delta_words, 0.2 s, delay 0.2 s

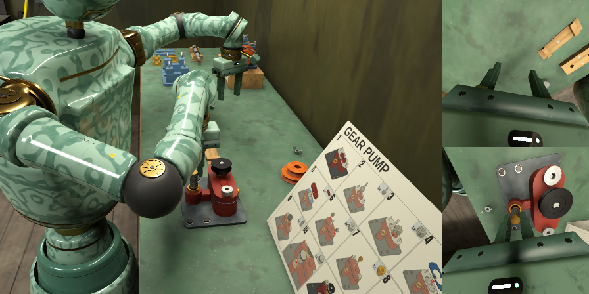R -45 511 761, 0 100 1, 97 0 23, 20. L 45 464 1145, 0 100 0, -75 0 -66, 59. Base. Camera 607, 2 50 87, 100 -4 0

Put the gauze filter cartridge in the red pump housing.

R left 1 down 26 close 6 L right 0
